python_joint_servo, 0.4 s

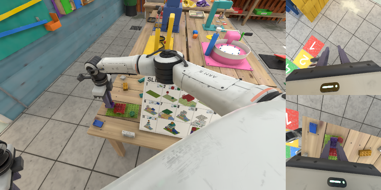R joints 76 4 -94 47 -96 77 -12, 576 -55 70, 0 0 -100, 82 -57 0, 24. L joints 31 50 -46 116 41 -115 -43, 373 355 89, -2 39 -92, 100 4 0, 37. Torso joints 387. Base. Head -29 50. Camera 137 -37 611, 56 -31 -77, -48 -88 0
right.servo_j([1.334, 0.072, -1.640, 0.816, -1.684, 1.345, -0.206])
right.gripper.move(0.024)
left.servo_j([0.542, 0.876, -0.810, 2.022, 0.717, -2.012, -0.745])
left.gripper.move(0.037)
torso.move(0.387)
base.move(0.000, 0.000, 0.000)
head.move(-0.502, 0.876)

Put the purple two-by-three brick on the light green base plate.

right.servo_j([1.328, 0.069, -1.642, 0.810, -1.686, 1.339, -0.207])
right.gripper.move(0.000)
